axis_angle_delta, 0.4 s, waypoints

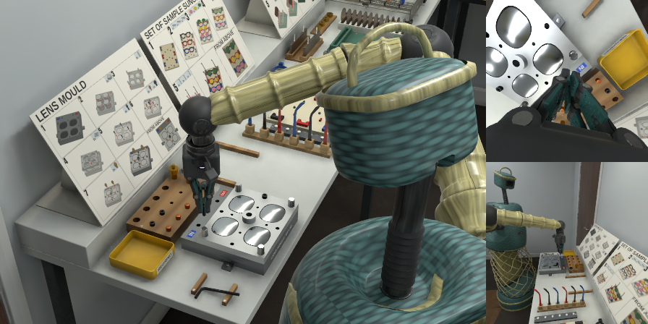R 715 -5 119, 1 0 -100, 42 91 0, 3. Base. Camera -404 477 1115, 72 -37 -59, -47 -88 -1

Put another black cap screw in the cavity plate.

position: -5.7 -1.4 0.3; rotation: 0.00 0.01 1.00 45.6; gripper: 0.0
